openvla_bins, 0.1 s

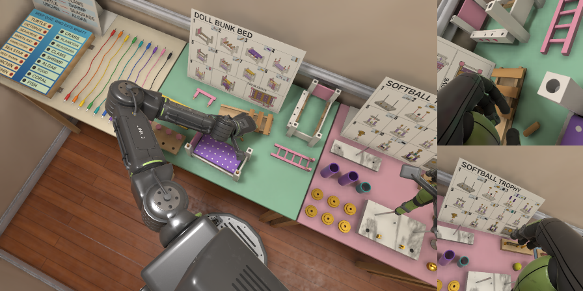R 435 103 618, 1 31 95, 75 -63 20, 96, tips 15 -12 123, 21 106 124, 4 106 125, -13 107 122, -28 104 102. L 92 -45 1082, -7 20 98, -88 45 -16, 10, tips 17 -29 106, 18 -65 107, 6 -43 74, -10 -40 66, -21 -39 60. Base. Camera 1829, -1 -31 -95

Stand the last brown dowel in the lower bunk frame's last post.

128 128 128 128 128 128 255 128 128 128 128 128 128 128 128 128 128 128 128 128 128 128 127 129 131 128 128 126 27 128 128 128 128 128 128 128 128 128 128 128 128 128 128 128 128 128 128
